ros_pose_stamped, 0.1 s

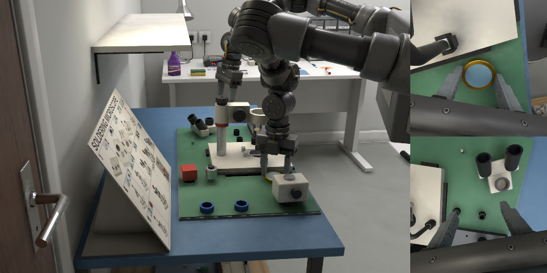R 622 -233 922, 13 11 -98, 65 -76 0, 71. L 403 64 812, 0 0 -100, -98 18 0, 54. Camera 304 1162 1360, 25 -89 -37, -96 -27 -1
right_pose: {position: {x: 0.6225, y: -0.2326, z: 0.9223}, orientation: {x: -0.933, y: -0.348, z: -0.083, w: 0.029}}
right_gripper: {position: 0.0711}
left_pose: {position: {x: 0.4026, y: 0.0635, z: 0.8119}, orientation: {x: 0.641, y: -0.768, z: -0.002, w: 0.001}}
left_gripper: {position: 0.0536}

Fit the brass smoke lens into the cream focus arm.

right_pose: {position: {x: 0.6224, y: -0.2327, z: 0.9224}, orientation: {x: -0.933, y: -0.348, z: -0.083, w: 0.029}}
left_pose: {position: {x: 0.4022, y: 0.0621, z: 0.8417}, orientation: {x: 0.627, y: -0.779, z: -0.001, w: -0.003}}
left_gripper: {position: 0.0438}
